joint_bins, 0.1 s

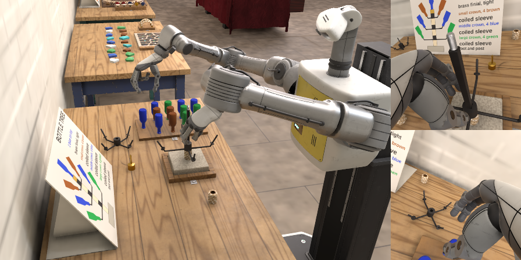R joints 22 78 0 116 73 -79 43, 592 -472 975, 2 19 -98, 99 -10 0, 47, tips 13 19 134, 26 83 135, 7 82 135, -11 43 72. L joints 108 11 -84 101 -115 95 -27, 476 -178 900, 21 -30 -93, -84 -54 -1, 36, tips 14 -20 134, 27 -71 136, 7 -72 135, -11 -45 63. Torso joints 595. Base. Camera 738 971 1577, -21 -85 -48, -97 23 1

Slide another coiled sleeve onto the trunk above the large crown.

140 119 117 118 123 129 129 115 128 128 128 128 128 128 128 128 128 128 128 128 129 138 133 137 132 132 123 115 128 127 128 128 129 129 128 128 128 128 129 130 128 128 128 128
